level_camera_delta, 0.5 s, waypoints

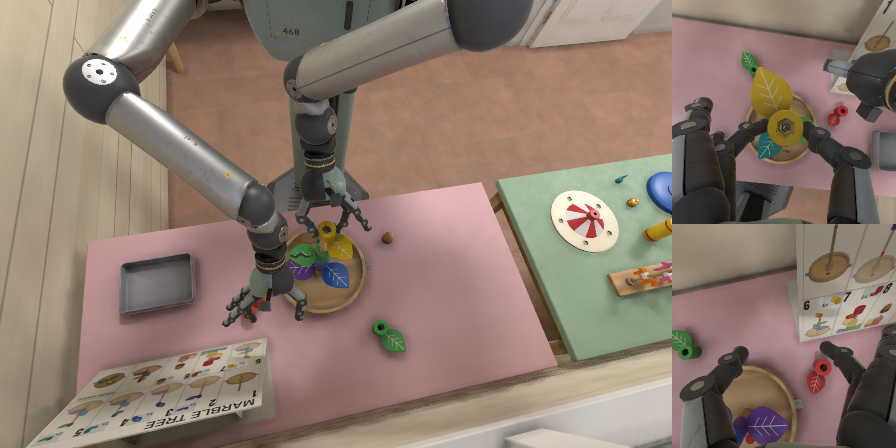R -82 811 131, 3 84 -55, -100 -1 -6, 83, tips 0 -51 145, 23 102 129, 0 50 146, -23 102 129. L 27 703 300, 13 84 -53, -97 -1 -25, 32, tips 0 27 144, 23 -84 142, 0 -23 146, -23 -81 144. Base. Camera 1790, 6 91 40, 100 -7 0

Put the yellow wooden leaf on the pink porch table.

R562466539500500500501t500500500i500499501m500500500r500499501 L588560497500500500486t500472489i500507503m500543477r500502501 B500500500
